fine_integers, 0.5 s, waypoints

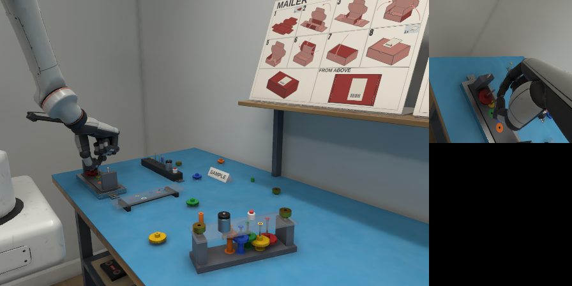R 406 399 53, 12 5 -99, 81 57 12, 0, tips 24 56 153, 28 75 156, 9 64 89, -14 61 80, -31 60 73. Base. Camera 93 -605 361, 61 76 -23, 78 -62 -1
40563,39898,5314,14135,27092,1493,0,2423,5615,15345,2840,7499,15571,922,6355,8934,-1412,6119,7975,-3141,5971,7252,0,0,0

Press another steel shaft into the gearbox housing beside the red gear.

40642,39924,4583,14136,27067,1517,0,2754,7307,14527,2958,5859,14585,918,6358,8985,-1425,6137,7928,-3087,5976,7261,-1,-12,1
